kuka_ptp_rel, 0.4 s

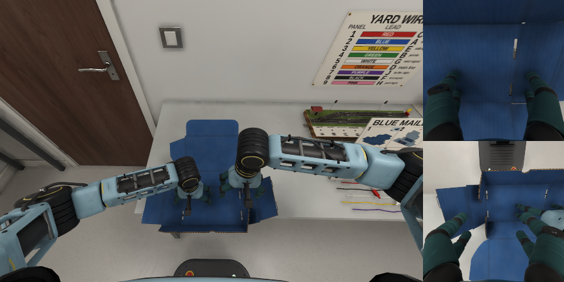R joints 62 37 -85 121 64 -91 -8, 347 -83 961, 0 0 -100, -1 100 0, 88, tips 19 -50 131, 19 54 131, -19 49 131, -19 -49 131. L joints 38 28 -78 97 42 -81 -22, 370 74 817, 3 0 -100, 0 100 0, 112, tips 18 63 132, 19 -65 131, -19 -66 131, -19 66 131. Torso joints 813. Base. Head 1 53. Camera 127 0 1504, 60 1 -80, 2 -100 0

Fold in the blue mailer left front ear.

R: PTP_REL {A1 -5.26, A2 -7.89, A3 -5.48, A4 -11.54, A5 -7.56, A6 6.54, A7 -0.60}
R: GRIP(99.9)
R: SET_thumb({thumb_x 0.0, thumb_y -6.9, thumb_z 0.1})
R: SET_index({index_x 0.0, index_y 6.3, index_z -0.4})
R: SET_middle({middle_x 0.0, middle_y 6.8, middle_z 0.1})
R: SET_ring({ring_x 0.0, ring_y -6.8, ring_z 0.1})
L: PTP_REL {A1 -2.72, A2 15.78, A3 2.46, A4 10.05, A5 3.21, A6 3.50, A7 -4.30}
L: GRIP(111.5)
L: SET_thumb({thumb_x -0.2, thumb_y 6.0, thumb_z -2.5})
L: SET_index({index_x 0.0, index_y -3.6, index_z -1.3})
L: SET_middle({middle_x 0.0, middle_y -1.6, middle_z -0.7})
L: SET_ring({ring_x 0.0, ring_y 1.2, ring_z -0.5})
